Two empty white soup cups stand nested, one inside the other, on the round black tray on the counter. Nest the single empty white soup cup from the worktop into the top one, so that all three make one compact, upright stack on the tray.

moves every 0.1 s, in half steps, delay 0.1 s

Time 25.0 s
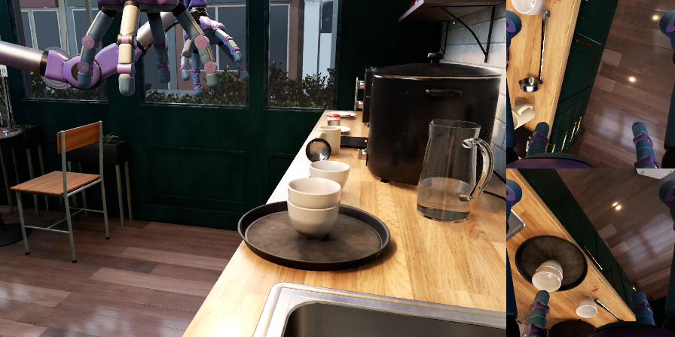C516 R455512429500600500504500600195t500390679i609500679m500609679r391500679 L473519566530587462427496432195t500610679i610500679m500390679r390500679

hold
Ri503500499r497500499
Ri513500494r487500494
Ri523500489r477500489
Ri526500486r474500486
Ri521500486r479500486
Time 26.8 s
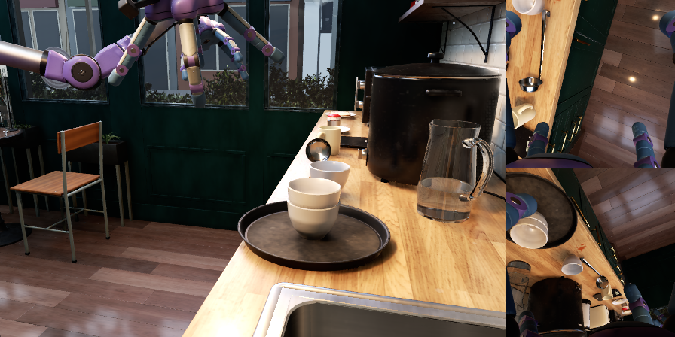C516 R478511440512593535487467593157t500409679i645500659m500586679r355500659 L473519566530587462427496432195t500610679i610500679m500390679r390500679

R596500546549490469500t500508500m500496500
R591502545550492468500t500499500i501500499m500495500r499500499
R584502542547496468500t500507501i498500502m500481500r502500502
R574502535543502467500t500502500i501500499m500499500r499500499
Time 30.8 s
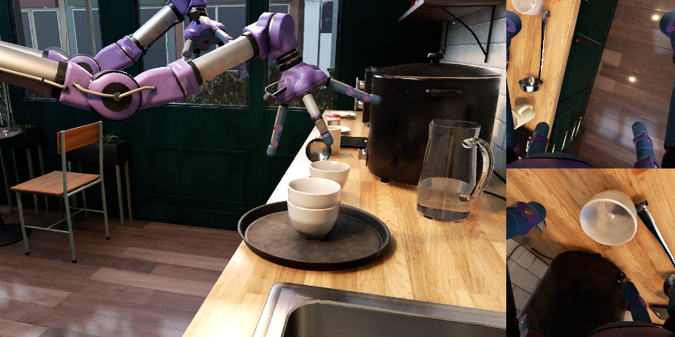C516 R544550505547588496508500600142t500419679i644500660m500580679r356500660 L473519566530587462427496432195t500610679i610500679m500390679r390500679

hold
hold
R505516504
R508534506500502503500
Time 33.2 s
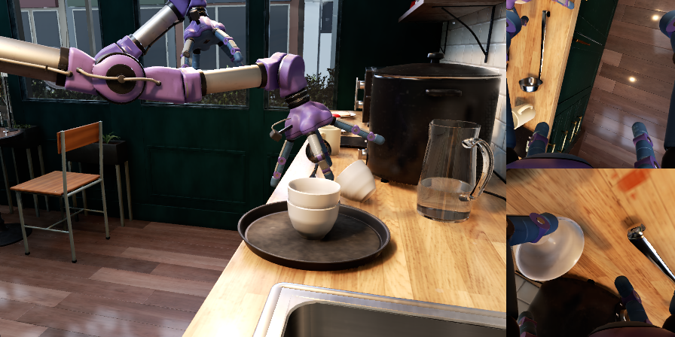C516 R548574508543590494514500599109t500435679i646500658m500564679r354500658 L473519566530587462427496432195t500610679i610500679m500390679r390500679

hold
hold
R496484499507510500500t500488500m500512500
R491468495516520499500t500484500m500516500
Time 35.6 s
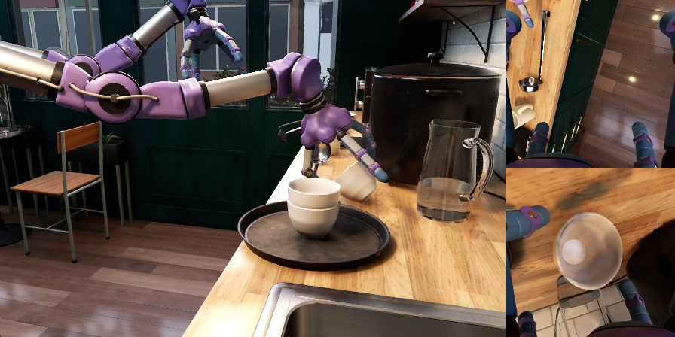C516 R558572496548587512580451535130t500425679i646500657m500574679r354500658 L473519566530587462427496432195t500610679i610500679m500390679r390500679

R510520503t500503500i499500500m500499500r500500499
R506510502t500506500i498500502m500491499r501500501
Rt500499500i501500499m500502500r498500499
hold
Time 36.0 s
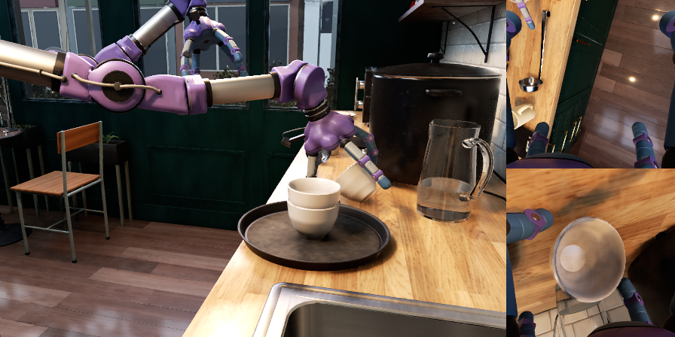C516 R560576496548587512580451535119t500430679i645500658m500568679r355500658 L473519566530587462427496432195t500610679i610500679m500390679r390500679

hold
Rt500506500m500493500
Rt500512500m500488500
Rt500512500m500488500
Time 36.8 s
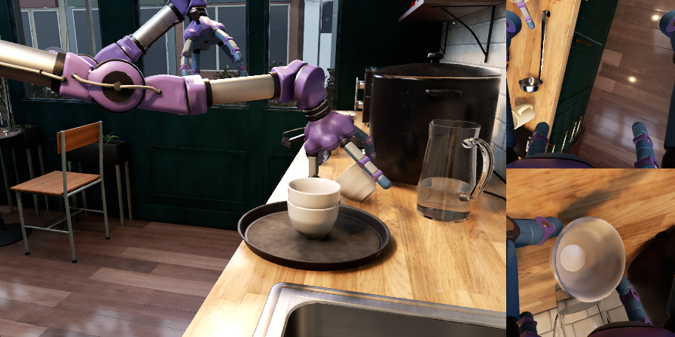C516 R560576496548587512580451535099t500441679i643500661m500560679r354500658 L473519566530587462427496432195t500610679i610500679m500390679r390500679

Rt500512497i494500505m500481495r507500506
R500496500t500512497i492500506m500483496r508500506
R500482500t500514497i492500506m500482496r508500506
R500460500i493500505r508500506
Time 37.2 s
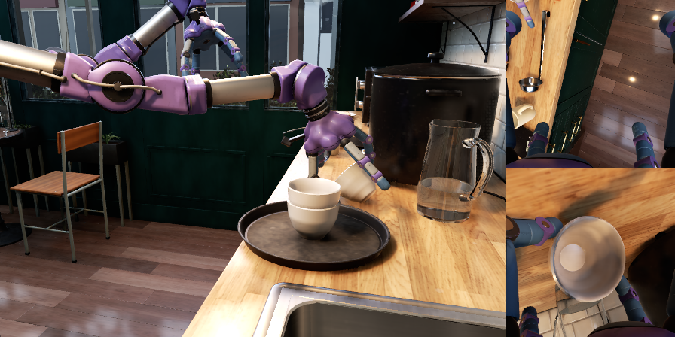C516 R560576496548587512580451535095t500442679i635500667m500557678r363500665 L473519566530587462427496432195t500610679i610500679m500390679r390500679

R498436499503504500500i493500504r508500505
R498422496507508500500i494500504r508500505
R496422492513516503500i495500503r508500505
R496426489518524503500i494500503r508500505
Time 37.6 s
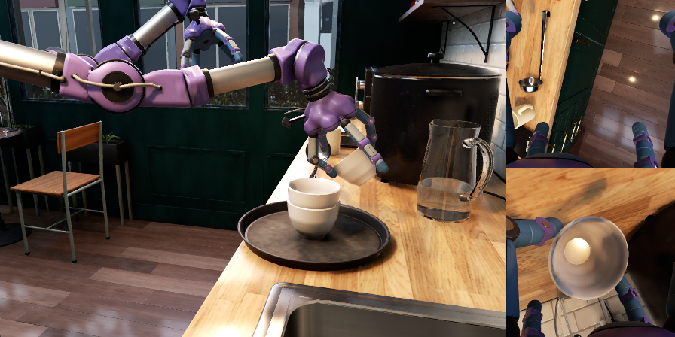C516 R559562496548587513581450529095t500442679i628500672m500557678r372500671 L473519566530587462427496432195t500610679i610500679m500390679r390500679

R493434487519528505500i497500502r507500504
R491440483522530504500i497500502
R489448479522530504500i497500501
R486454476522528504500i499500500r502500501
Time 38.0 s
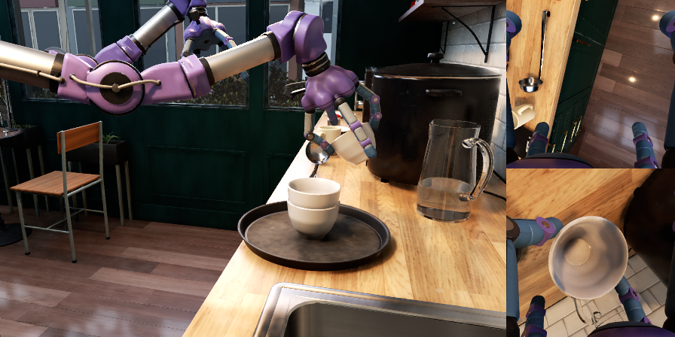C516 R557547492549586516587451500095t500442679i622500675m500557678r380500675 L473519566530587462427496432195t500610679i610500679m500390679r390500679

R484458472519528505500i499500500
R482464468519528505500i497500501
R481470465522528504500
R479474461522528504500i496500502m501482496r501500500
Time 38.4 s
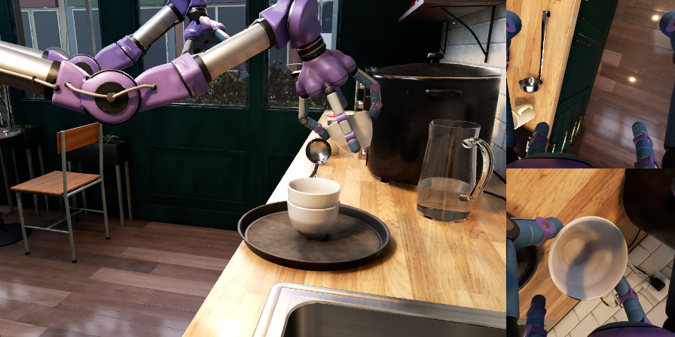C516 R554540487550585519586454477095t500442679i620500675m499557678r381500676 L473519566530587462427496432195t500610679i610500679m500390679r390500679

R478480460520528503500
R476486459519528505500
R476490459521528506500i498500501r503500501
R476492459522528504500
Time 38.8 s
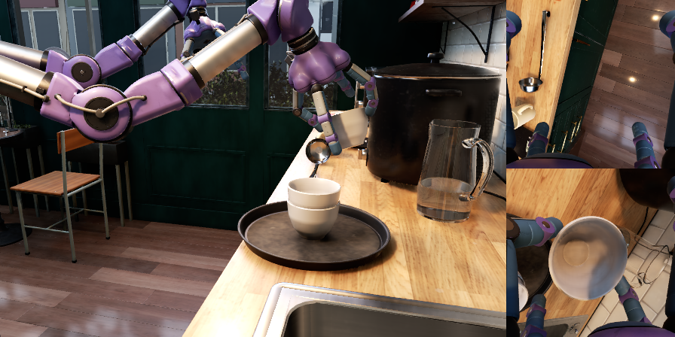C516 R549536478552583521580462452095t500442679i617500677m499557679r382500676 L473519566530587462427496432195t500610679i610500679m500390679r390500679

R476494456522528504500
R474496455521528506500
R474498455521528506500
R474502455520528503500
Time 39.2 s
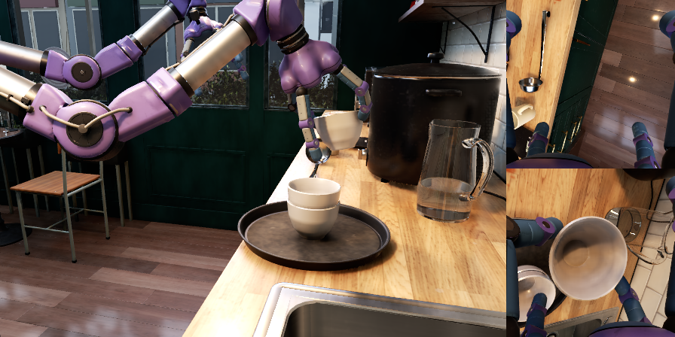C516 R544535469554581523568474431095t500442679i616500677m499557679r385500677 L473519566530587462427496432195t500610679i610500679m500390679r390500679

R471504452520528503500
R471506450521528506500
R470508447521528506500
R469512446519528505500
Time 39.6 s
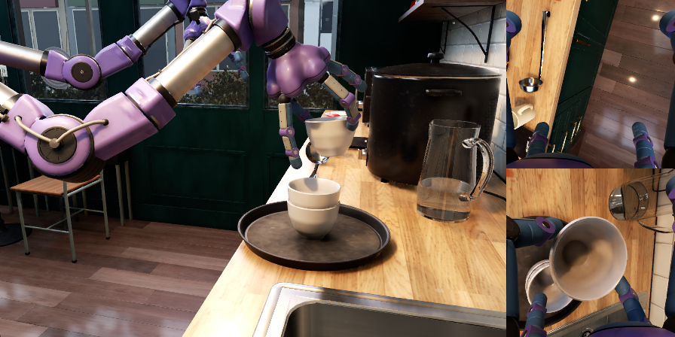C516 R537536457557579523549490413095t500443679i616500677m499557679r385500677 L473519566530587462427496432195t500610679i610500679m500390679r390500679

R471518452518522503500
R477520462513516503500
R487514477508508503500
hold
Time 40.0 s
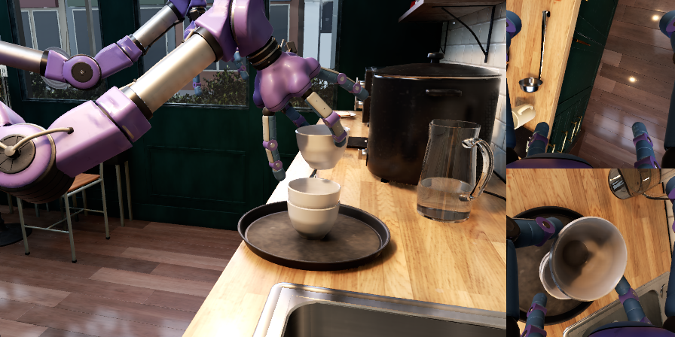C516 R532540449559578523538499407095t500443679i616500677m499557679r385500677 L473519566530587462427496432195t500610679i610500679m500390679r390500679

R500500500500500500500
hold
hold
R493502487499500502500
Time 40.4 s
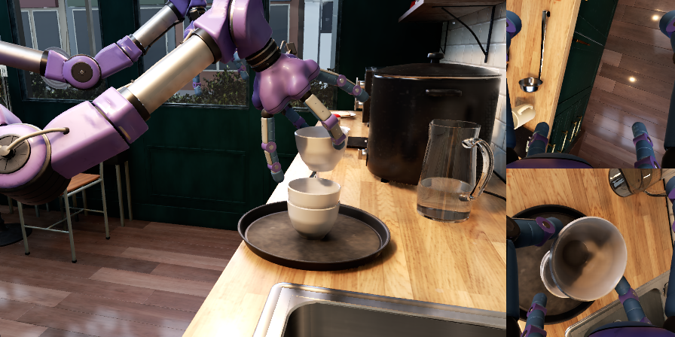C516 R532540449558578524537500407095t500443679i616500677m499557679r385500677 L473519566530587462427496432195t500610679i610500679m500390679r390500679

R485510473498500503500m503482496
R484524465495500504500
R486536472495500504500
R492544481495500504500
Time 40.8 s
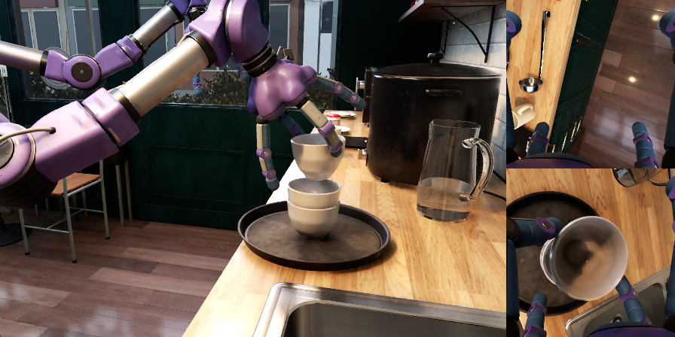C516 R530544443557579521537498407095t500443679i616500677m501557679r385500677 L473519566530587462427496432195t500610679i610500679m500390679r390500679

R495548491m500481496
R498544496
R498536499
R500526500
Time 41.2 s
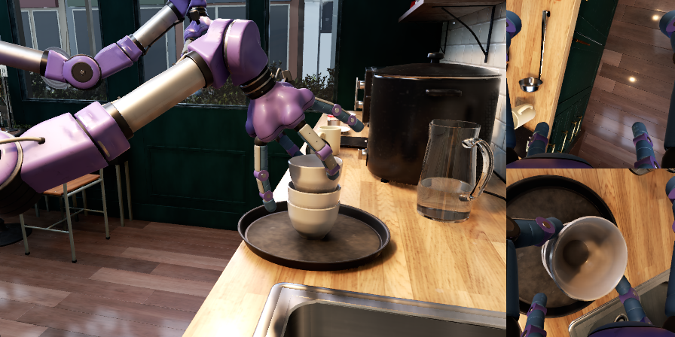C516 R529554441556580520537497407095t500443679i616500677m500557679r385500677 L473519566530587462427496432195t500610679i610500679m500390679r390500679

R500518500
R500510500
hold
hold
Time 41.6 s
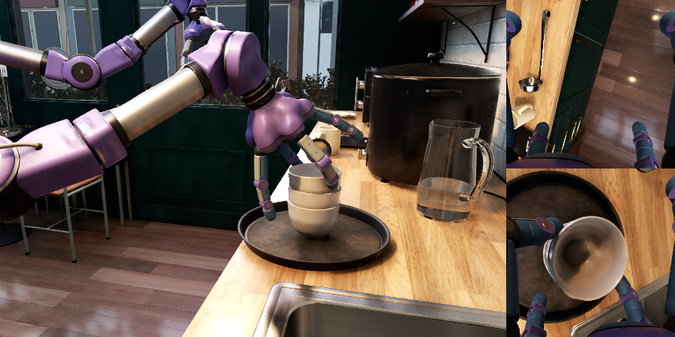C516 R529558441556580520537497407095t500443679i616500677m500557679r385500677 L473519566530587462427496432195t500610679i610500679m500390679r390500679

hold
R500500500t500507499m501490498
R500502500t500501500m500499500
Rt500498500m500502500
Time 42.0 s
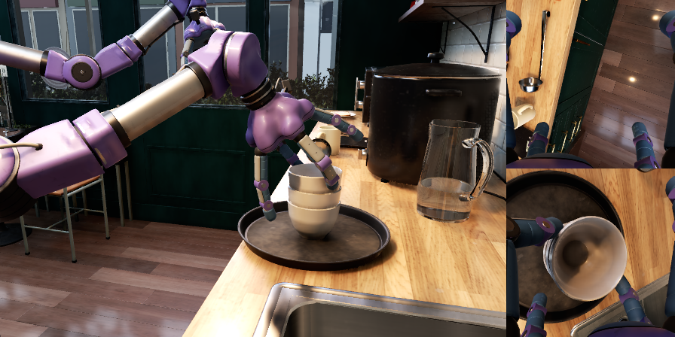C516 R529558441556580520537497407096t500442679i616500677m500557679r385500677 L473519566530587462427496432195t500610679i610500679m500390679r390500679

R500500500t500496500m500504500
R500498500t500490500i509500496m500510500r491500496
R500494500t500478500i517500491m500522500r481500490
R498482499499500502500t500478500i521500487m500523500r480500489
R494468498i517500488r484500489
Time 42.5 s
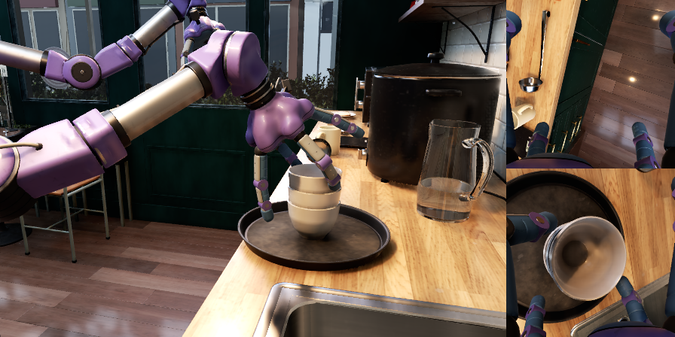C516 R529557441556580520537497407119t500430679i624500674m500569679r376500673 L473519566530587462427496432195t500610679i610500679m500390679r390500679

R490454497499500504500i513500489r489500492
R483444492500500507500i509500493r495500496
R475432490500500510500i506500495
R465426486500500510500r495500496
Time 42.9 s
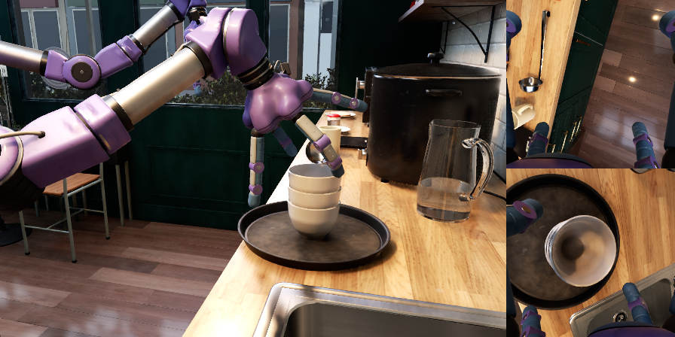C516 R526548440554582519537498407149t500415679i643500660m500585679r361500664 L473519566530587462427496432195t500610679i610500679m500390679r390500679

R461432485498500509500r495500495
R461444485498500509500
R467458487500500507500r496500496
R474468488499500504500r497500497
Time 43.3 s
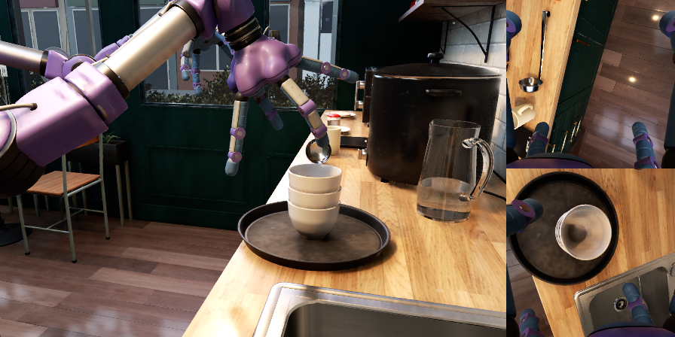C516 R518534437548585519537499407150t500415679i646500658m500585679r358500661 L473519566530587462427496432195t500610679i610500679m500390679r390500679

R485484493r497500497
hold
Rr497500497
Rr497500497
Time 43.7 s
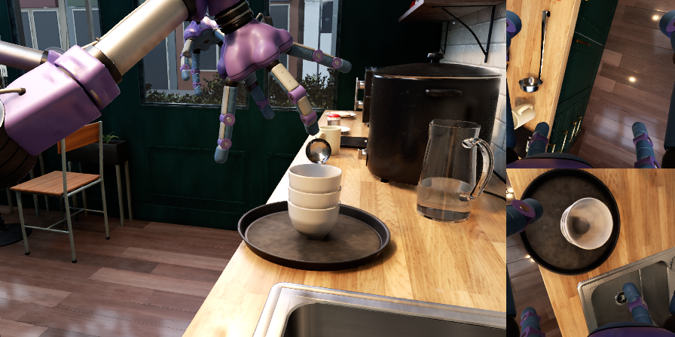C516 R515530436547586518537499407150t500415679i646500658m500585679r360500663 L473519566530587462427496432195t500610679i610500679m500390679r390500679

Rr497500497
Rr496500497
hold
hold
Rr495500496
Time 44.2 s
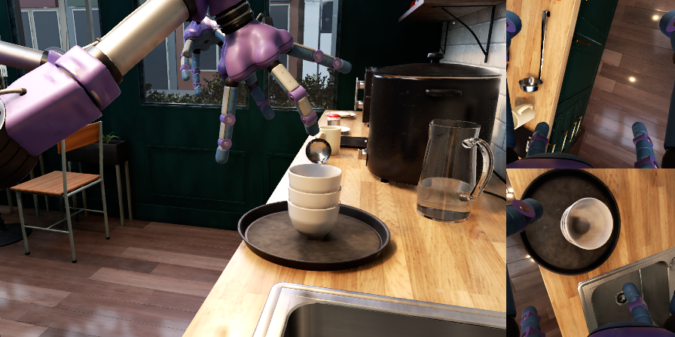C516 R515530436547586518537500407150t500415679i646500658m500585679r360500663 L473519566530587462427496432195t500610679i610500679m500390679r390500679

Rr495500496
Rr496500496
hold
Rr497500497
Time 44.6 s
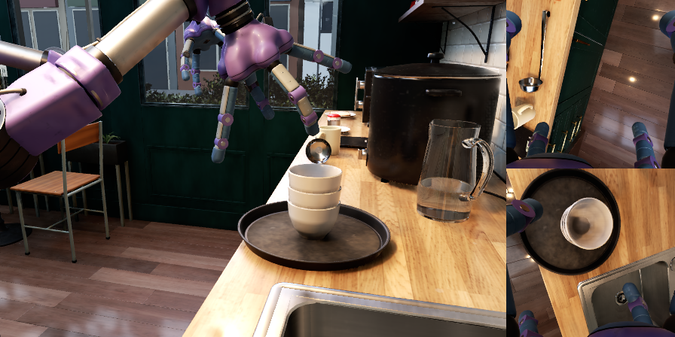C516 R515530436547586518537500407150t500415679i646500658m500585679r356500659 L473519566530587462427496432195t500610679i610500679m500390679r390500679

hold
hold
hold
hold
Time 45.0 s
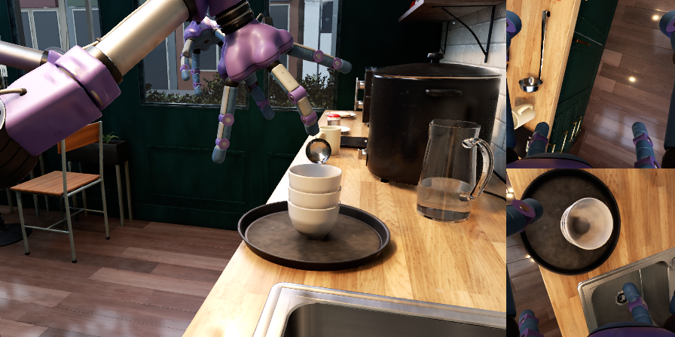C516 R515530436547586518537500407150t500415679i646500658m500585679r356500660 L473519566530587462427496432195t500610679i610500679m500390679r390500679

done
